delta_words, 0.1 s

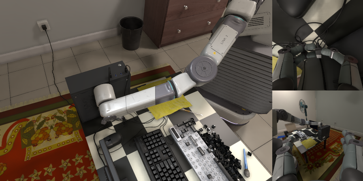R 203 350 1205, -28 7 -96, -96 -3 28, 126, tips 0 -75 146, 12 74 147, -12 74 147. L -84 787 434, 5 99 17, -96 0 28, 11, tips 0 17 129, 12 -13 130, -12 -10 131. Camera 839, 4 80 60, 100 -5 0

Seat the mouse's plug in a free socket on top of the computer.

R right 0 L up 2 tipright 1 close 11t500493497i500506497m500507496
